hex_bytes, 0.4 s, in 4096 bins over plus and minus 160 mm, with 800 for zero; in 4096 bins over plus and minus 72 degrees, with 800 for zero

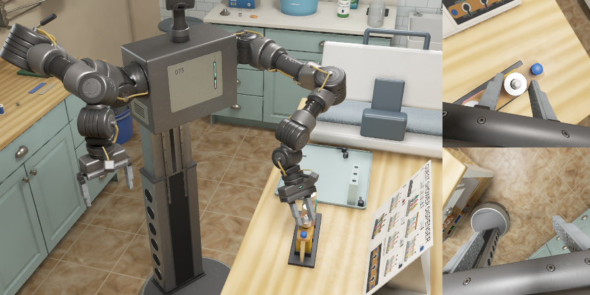R -315 823 1101, 0 100 0, -80 0 -60, 110. L 236 1084 1288, 26 86 -43, -86 0 -51, 41. Base. Camera 1230, -1 53 85, 100 3 0

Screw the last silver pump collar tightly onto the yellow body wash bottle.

8008008008008008000008077FE81A7FE655801A01800800800
